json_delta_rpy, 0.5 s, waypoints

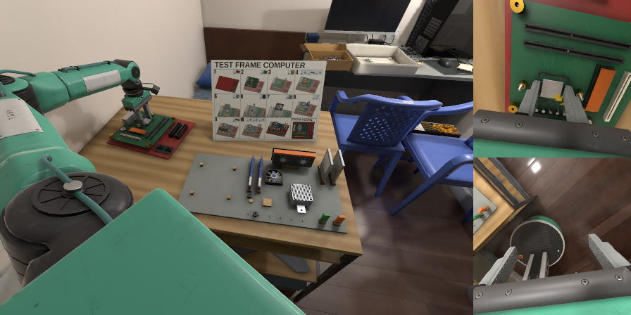R 442 -235 284, 0 0 -100, 0 -100 0, 110. L 414 812 42, 0 0 -100, -93 -37 0, 37. Base. Head 40 47. Camera 115 53 575, 52 44 -73, 64 -77 0

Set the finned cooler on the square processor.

{"right": {"position": {"x": 0.0, "y": 0.1, "z": 0.0}, "rotation": {"roll": 0.0, "pitch": -0.1, "yaw": 0.0}}, "left": {"position": {"x": 1.5, "y": -11.6, "z": 27.2}, "rotation": {"roll": -0.1, "pitch": 0.0, "yaw": 2.0}}}
